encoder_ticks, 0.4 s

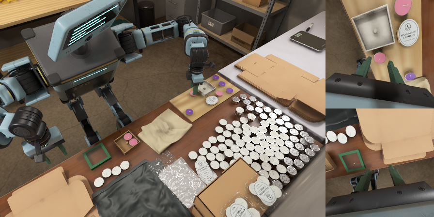R joints 150 58 -96 117 -74 97 -122, 464 -275 121, 0 -1 -100, 1 -100 1, 50. L joints 148 78 -105 113 97 -94 95, 458 420 53, -1 -1 -100, 87 -49 -1, 46. Torso joints 226. Base. Camera 988 -159 789, -53 38 -76, 60 80 -2
3753,2710,961,3375,1210,3151,664,50,3735,2932,858,3332,3147,983,3132,46,226,0,0,2048

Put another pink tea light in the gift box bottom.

3753,2710,961,3375,1210,3152,664,50,3726,2934,855,3333,3138,992,3131,46,226,0,0,2048
